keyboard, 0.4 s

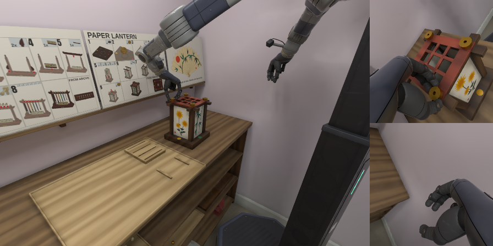R 457 170 948, 0 100 0, 3 0 100, 34, tips 15 23 125, 24 71 126, 6 71 125, -10 40 67, -21 39 60. L -54 264 884, 0 100 0, -91 0 -42, 22, tips 15 -27 125, 24 -64 125, 7 -63 125, -10 -43 56, -22 -42 51. Base. Camera 498, 1 41 91, 100 -3 0

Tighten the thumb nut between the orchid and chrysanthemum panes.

L> s2 q44 z12 thumb 0 5 0 index 0 -5 0 middle 0 -6 0 ring 0 1 4 little -1 1 3
